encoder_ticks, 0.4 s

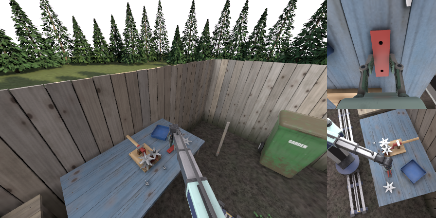R joints -21 85 165 158 0 -85 51, 777 285 20, 0 0 -100, -49 -87 0, 39. Torso joints 663. Base. Camera 44 192 840, 85 21 -48, 24 -97 0
1805,3018,165,158,2049,1078,2624,39,663,0,0,2048

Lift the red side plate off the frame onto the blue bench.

1805,3014,166,159,2049,1083,2624,30,663,0,0,2048
